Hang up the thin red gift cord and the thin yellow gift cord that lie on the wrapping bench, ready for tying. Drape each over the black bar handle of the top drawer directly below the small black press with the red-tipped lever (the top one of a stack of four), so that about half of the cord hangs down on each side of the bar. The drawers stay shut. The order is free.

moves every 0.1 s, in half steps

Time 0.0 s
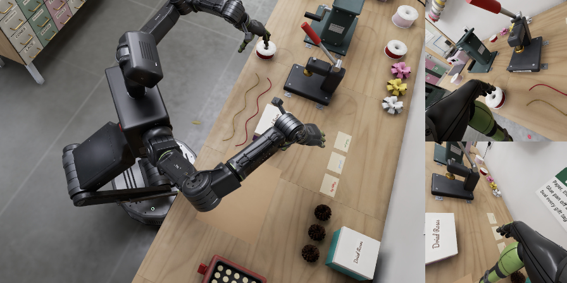C564 R578750368499600500594500533096t515488623i521606624m504606625r487607622l472604602e495719317 L548763485499600500406499466096t515512623i521394624m504394625r487393622l472396602e474743527

R497498500 L497498500
Lm500502500
Li498500500m500519499r500511501l500502501
Li496500500m500544485r500542494l502524507
R498496503 Li495500500m501555462r502563467l506554496
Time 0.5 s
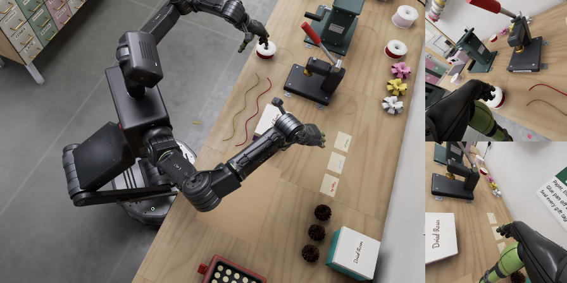C564 R578750368499600500594501534096t515488623i521606624m504606625r487607622l472604602e495719317 L548763485499600500406499466092t515512623i519394624m504416623r487410622l472402605e474743527

Lm502541456r503551448l507561468
Li498500500m502518469l504537454
Lm501504487l502511463
Lm500501494l500500484
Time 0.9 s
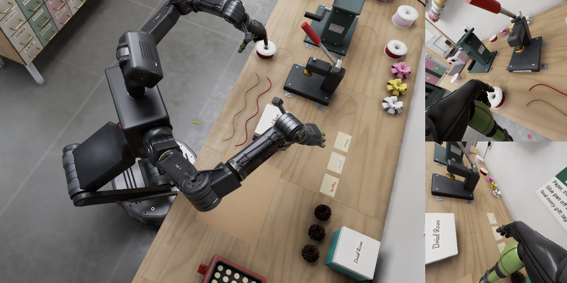C564 R578750369499600500594501534096t515488623i521606624m504606625r487607622l472604602e495719317 L548763485499600500406499466072t515512623i516395624m506456578r490461571l479461563e474743527

Lt500499500i500501500m500500495r500499495l501500495
L498500499500506497500t500488501i500511501l500500498
L499502492501514496500t500486501i500512501
L501504486501524496500t500485501i500515501
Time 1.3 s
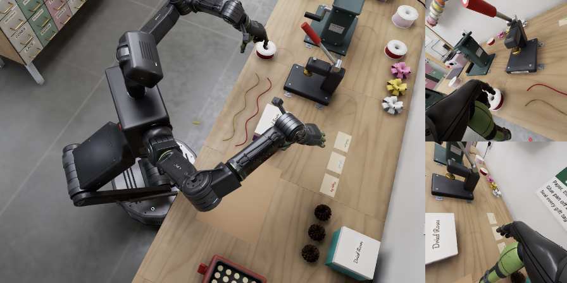C564 R578750369499600500594501534096t515488623i521606624m504606625r487607622l472604602e495719317 L548763484500600500404501470057t515502624i516405625m506456574r490460567l479461560e474744527

L501506481500530493500t500487500i500514500
L501508478499534492500t500487500i500513500
L501508478502534491500t500487500i500512500
L501508478502534491500t500488500i500512500
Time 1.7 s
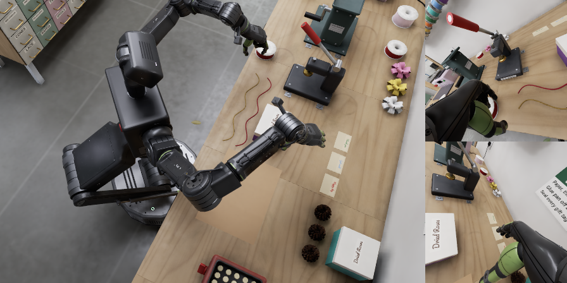C564 R578750369499600500594501534096t515488623i521606624m504606625r487607622l472604602e495719317 L550766478507600500400507498030t515485624i516423625m506456574r490460566l479461560e474748530

L501506476500534493500t500490500i500512500
L501506478499534492500t500491500i500510500
L501506478499534492500t500492500i500504500
L501508478500534493500t500497500i499503500
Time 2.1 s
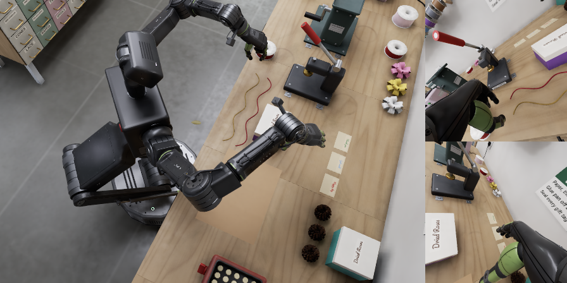C564 R578750369499600500594501534096t515488623i521606624m504606625r487607622l472604602e495719317 L551767473512599498404512523014t515474625i516433625m506456574r490460566l479461560e473753531

L502508477502534491500i499500500e499516504
L502508477500534490500t501493498i501509498m500500499r500500499l500500499
L501508478499534492500t500498500i500502500m500500501l501500500
L503508480500534493500t500491498i501509498m500500499r500500498l500500499
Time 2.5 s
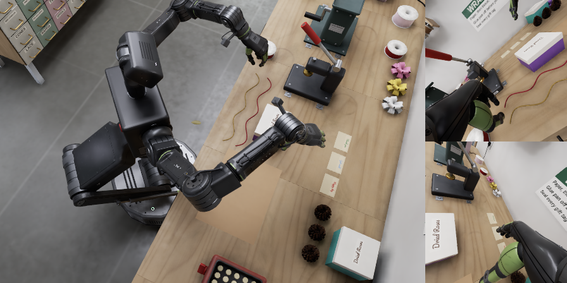C564 R578750369499600500594500534096t515488623i521606624m504606625r487607622l472604602e495719317 L552769468518598494414518547008t516470624i516437625m506457574r490460566l479461559e474757532

L503508480502534491500t499502501i499498501m500500501r500500501l500500501
L501508478502534491500i499497501r500500501
L501508478500534493500
L503506480499536492500
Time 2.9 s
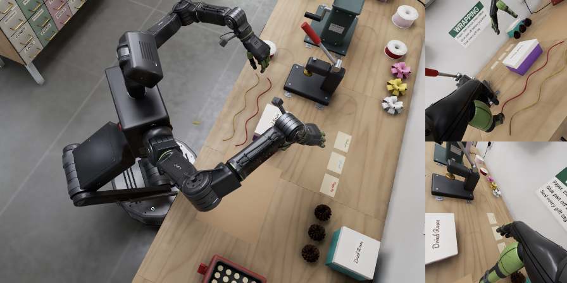C564 R578750369499600500594501534096t515488623i521606624m504606625r487607622l472604602e495719317 L553771463521597491428522566010t515471624i515436626m506456574r490460566l478461560e476762531

L504508478499536492500
L504508478502534491500
L501508478502534491500
L501506478500534493500
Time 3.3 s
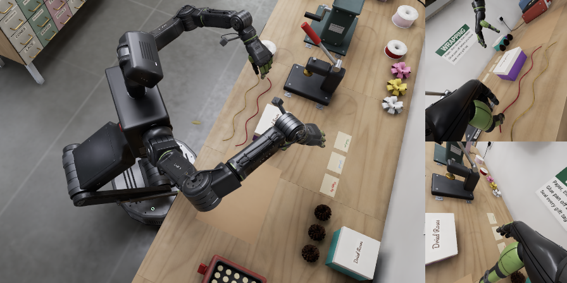C564 R578750369499600500594501534096t515488623i521606624m504606625r487607622l472604602e495719317 L554773458524596485449525582011t515472625i515436626m506456575r490460566l478461560e480767527

L503506480500534493500
L504508478502534491500
L503508480502534491500e518506479
L502506484500528493500e518504479
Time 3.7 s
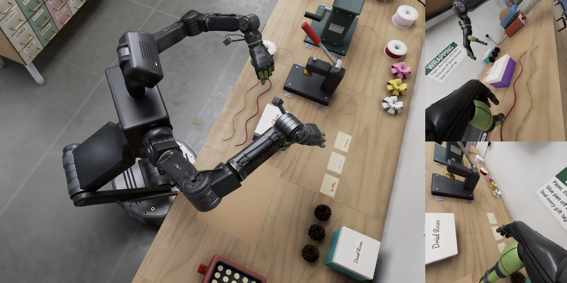C564 R578750369499600500594501534096t515488623i521606624m504606625r487607622l472604602e495719317 L555775452525595479476527593011t515472625i515435626m506456575r490460566l478461560e484769522

L501504488499522494500e517506480
L499502492500514497500
hold
L497496500
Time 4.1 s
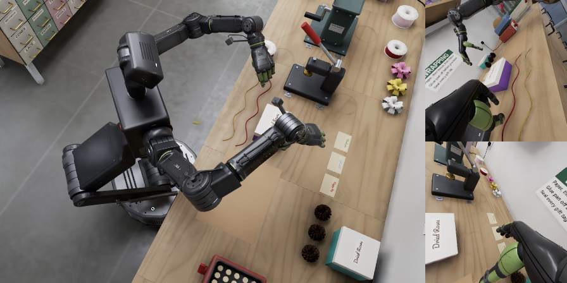C564 R578750369499600500594500534096t515488623i521606624m504606625r487607622l472604602e495719317 L556776451525594476485528595011t515472625i515435626m506456575r490460566l478461560e486770520

hold
R497498500
hold
hold
L496498502
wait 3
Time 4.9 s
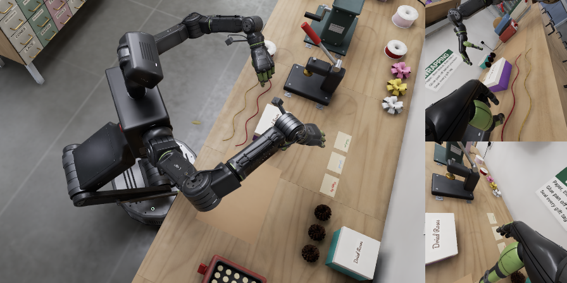C564 R578750368499600500594501534096t515488623i521606624m504606625r487607622l472604602e495719317 L556776451525594477484528595011t515472625i515435626m506456575r490460566l478461560e486770520

L494512501
L493528500
L493536500
L493534500
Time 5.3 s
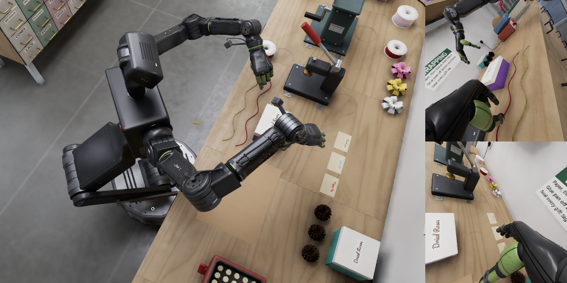C564 R578750368499600500594500534096t515488623i521606624m504606625r487607622l472604602e495719317 L555781451525594477484528595011t515472625i515435626m506456575r490460566l478461560e485774521

L496528499
L497522500
L497518500
L497514500
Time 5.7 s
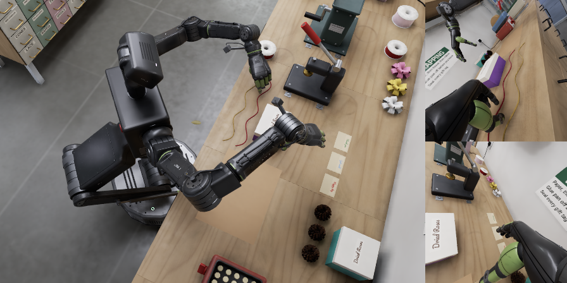C564 R578750368499600500594501534096t515488623i521606624m504606625r487607622l472604602e495719317 L554787450525594477484528595011t515472625i515435626m506456575r490460566l478461560e484777522

L497508500
hold
L499502502
Lt501501500
L496500502
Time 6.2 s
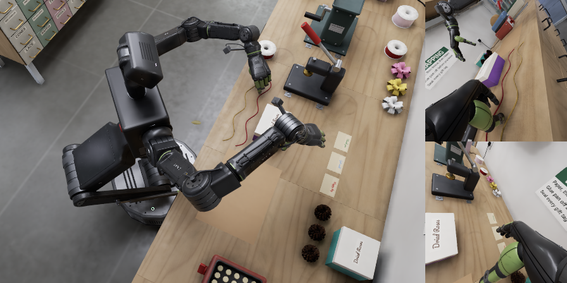C564 R578750368499600500594500534096t515488623i521606624m504606625r487607622l472604602e495719317 L554788450525594477484528595010t515471624i515435626m506456575r490460566l478461560e484778522

L484500508
L471498513
L460496518t502502501
L457496518t502503501
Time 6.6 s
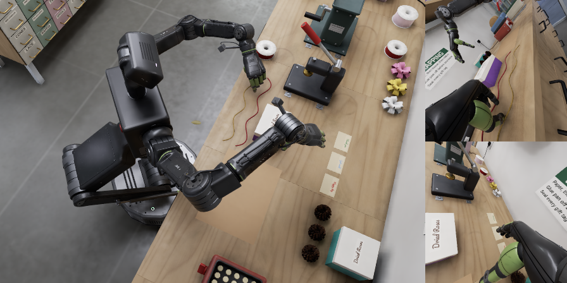C564 R578750369499600500594501534096t515488623i521606624m504606625r487607622l472604602e495719317 L548788453525594477484528595010t515471624i515435626m506456575r490460566l478461560e480779526

L457498515e467500531
L455500514e470500527
L454500511
L454500508
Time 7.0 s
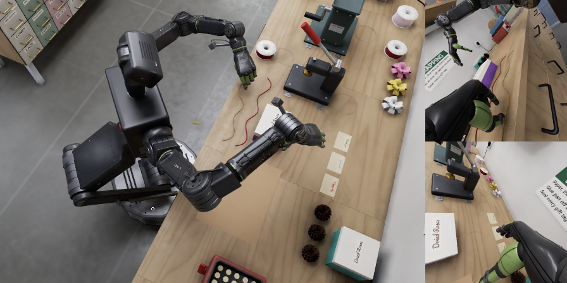C564 R578750368499600500594501533096t515488623i521606624m504606625r487607622l472604602e495719317 L539788456525594477484528595011t515472625i515435626m506456575r490460566l478461560e474780532

L458500506t501502500
L464498505
L478492503
L492486501
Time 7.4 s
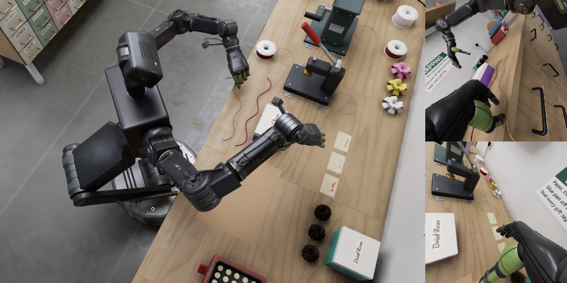C564 R578750369499600500594501534096t515488623i521606624m504606625r487607622l472604602e495719317 L533787456525594477484528595012t516473624i515435626m506456575r490460566l478461560e469780535

L497478500t499500500
L499476502t499499500
L499484502
hold
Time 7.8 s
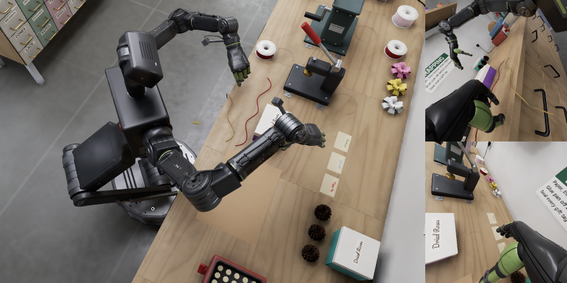C564 R578750368499600500594501534096t515488623i521606624m504606625r487607622l472604602e495719317 L533784457524594476484528595011t515472624i515435626m506456575r490460566l478461560e470778535

hold
L497498500
hold
hold
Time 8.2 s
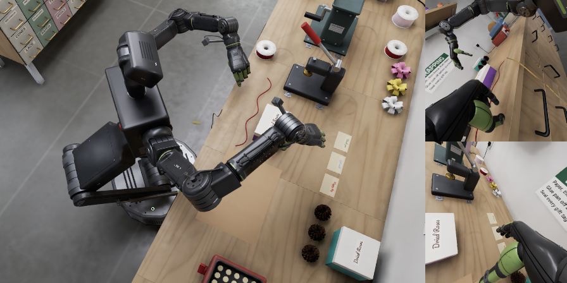C564 R578750369499600500594501534096t515488623i521606624m504606625r487607622l472604602e495719317 L533784456524594476484528595011t515472624i515435626m506456575r490460566l478461560e470778535

hold
hold
hold
hold
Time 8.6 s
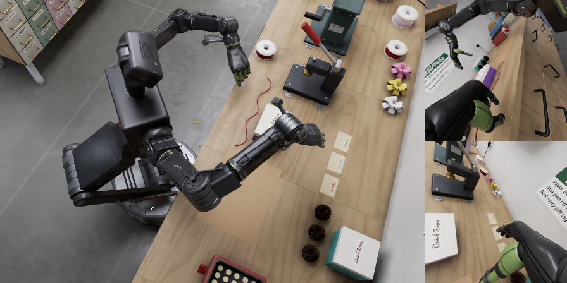C564 R578750369499600500594501534096t515488623i521606624m504606625r487607622l472604602e495719317 L533784456524594476484528595011t515472624i515435626m506456575r490460566l478461560e470778535

hold
hold
hold
hold
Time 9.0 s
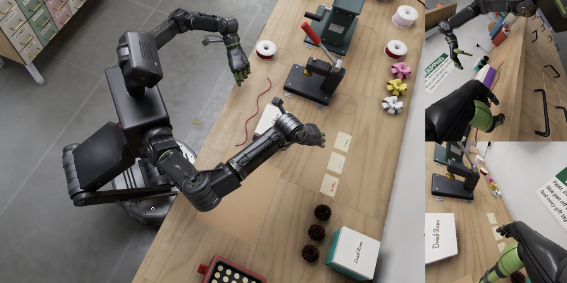C564 R578750369499600500594501534096t515488623i521606624m504606625r487607622l472604602e495719317 L533784456524594476484528595011t515472624i515435626m506456575r490460566l478461560e470778535

hold
hold
L518496496
L541492488
L563488482
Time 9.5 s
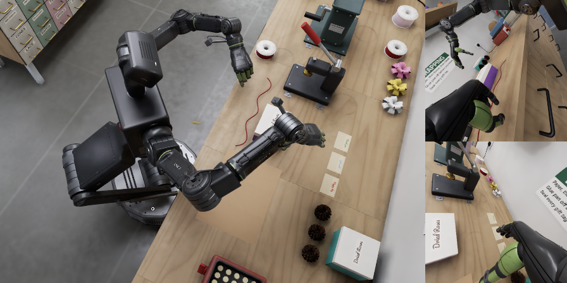C564 R578750369499600500594500534096t515488623i521606624m504606625r487607622l472604602e495719317 L536783456524594476484528595011t515472624i515435626m506456575r490460566l478461560e474778532

L575488479
L582488476e555474446
L584486477
L581484478
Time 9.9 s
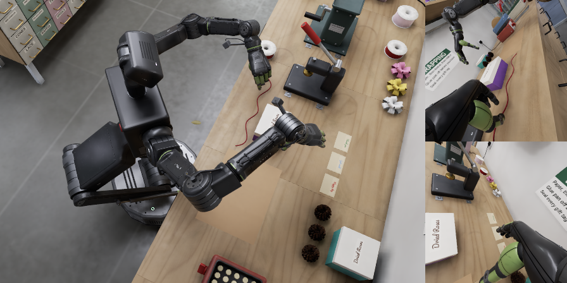C564 R578750368499600500594501534096t515488623i521606624m504606625r487607622l472604602e495719317 L556781450524594476484528595011t515472624i515435626m506456575r490460566l478461560e486773520

L574488480
L559490484
L540492490
L518494496
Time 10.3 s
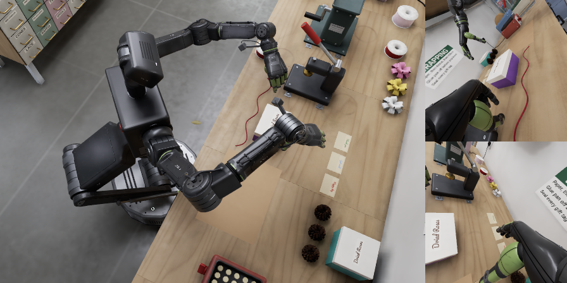C564 R578750368499600500594501533096t515488623i521606624m504606625r487607622l472604602e495719317 L569779446524594476485528595011t515472624i515435626m506456575r490460566l478461560e494768508

hold
hold
hold
L500518503
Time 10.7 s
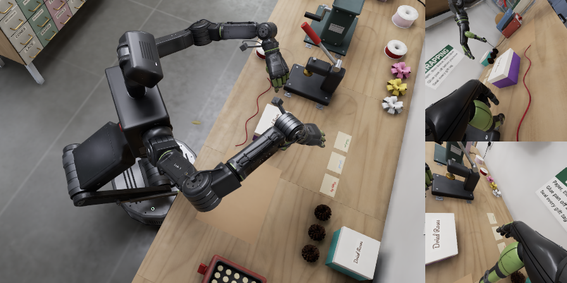C564 R578750369499600500594500534096t515488623i521606624m504606625r487607622l472604602e495719317 L570779446525594477484528595011t515472624i515435626m506456575r490460566l478461560e494768507

L503534502
L502536504
L498528503
L488518506
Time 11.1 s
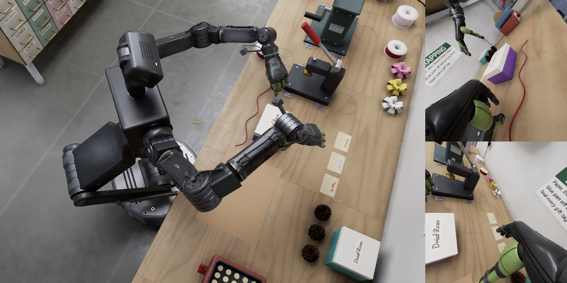C564 R578750369499600500594501534096t515488623i521606624m504606625r487607622l472604602e495719317 L571786447525594477484528595011t515472624i515435626m506456575r490460566l478461560e493772508

L477510511
L465504514
L457500518e475508541
L454498518
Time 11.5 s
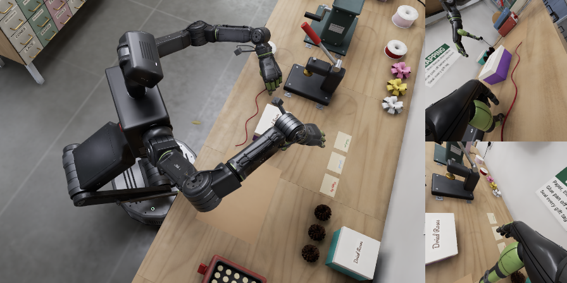C564 R578750368499600500594500534096t515488623i521606624m504606625r487607622l472604602e495719317 L564788449525594477484528595010t514471624i515435626m506456575r490460566l478461560e489775515

L454498516
L454498511
L453498510
L452498507
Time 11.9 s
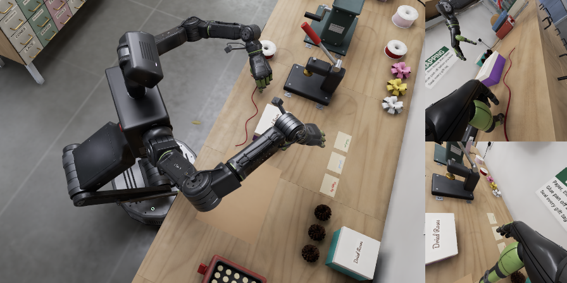C564 R578750369499600500594501534096t515488623i521606624m504606625r487607622l472604602e495719317 L554788452525594477484528595011t515472624i515435626m506456575r490460566l478461560e483778523

L454498506
L456498505
L462498504
L476498502
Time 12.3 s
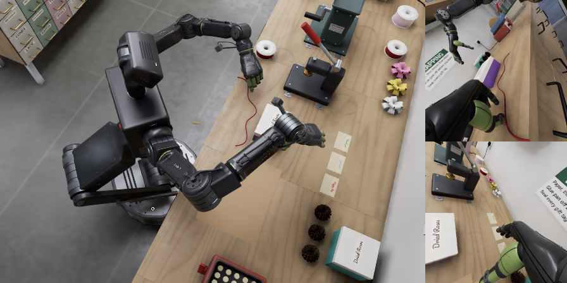C564 R578750369499600500594501534096t515488623i521606624m504606625r487607622l472604602e495719317 L545788453525594477484528595011t515472624i515435626m506456575r490460566l478461560e478779528

hold
hold
hold
L484498498
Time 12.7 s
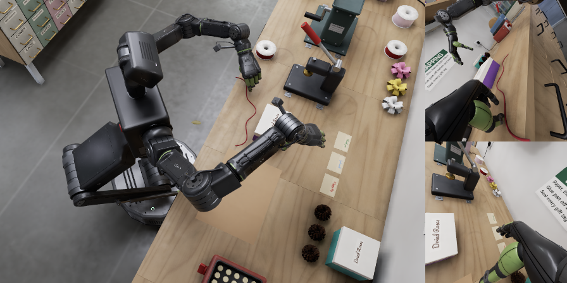C564 R578750368499600500594501534096t515488623i521606624m504606625r487607622l472604602e495719317 L545788453525594477484528595011t515472624i515435626m506456575r490460566l478461560e478779528

L469498495
L462498494
L462498494e484494515
L462500492
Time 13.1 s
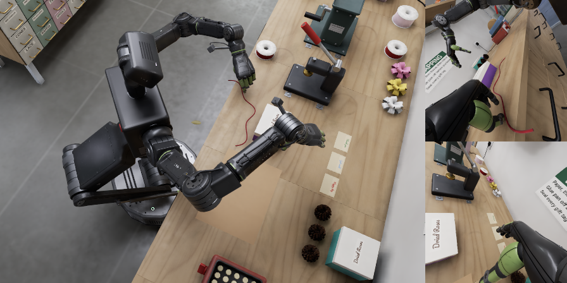C564 R578750369499600500594501534096t515488623i521606624m504606625r487607622l472604602e495719317 L538788451525594477484528595011t515472624i515435626m506456575r490460566l478461560e474779531

L463500490
L466500489
L470498493
L482492497t501500500
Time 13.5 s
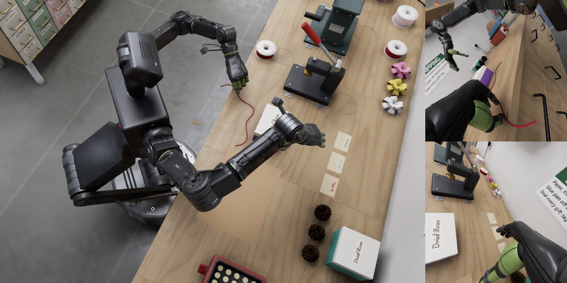C564 R578750368499600500594501534096t515488623i521606624m504606625r487607622l472604602e495719317 L531788449525594477484528595011t514472624i515435626m506456575r490460566l478461560e472779534

L493486500
L497478500
L497476500
L497484500
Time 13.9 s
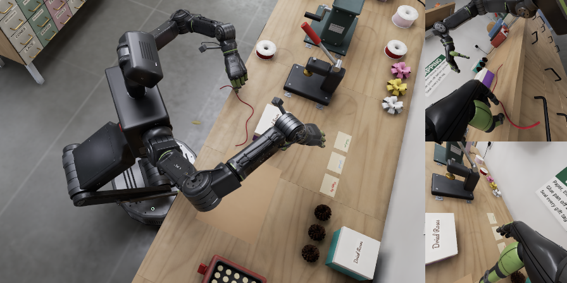C564 R578750368499600500594501534096t515488623i521606624m504606625r487607622l472604602e495719317 L530784449524594476484528595010t515471624i515435626m506456575r490460566l478461560e472778533

hold
L499498502
hold
hold
hold
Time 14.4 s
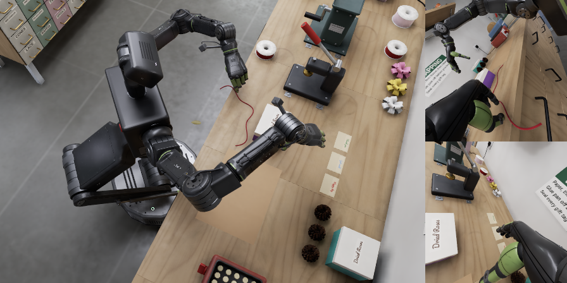C564 R578750368499600500594501534096t515488623i521606624m504606625r487607622l472604602e495719317 L530784449524594476484528595010t515471624i515435626m506456575r490460566l478461560e472777533

L494498505507512498500
L491500513511522496500
L489500514514528495500
L489500514515530496500
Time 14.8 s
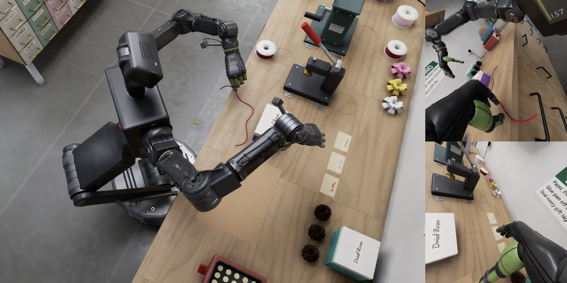C564 R578750368499600500594501534096t515488623i521606624m504606625r487607622l472604602e495719317 L529784451524595480498521598010t515471624i515435626m506456575r490460566l478461560e474777532

L489500514515530496500
L488500516514530495500
L488500516515530493500
L488502516516530495500
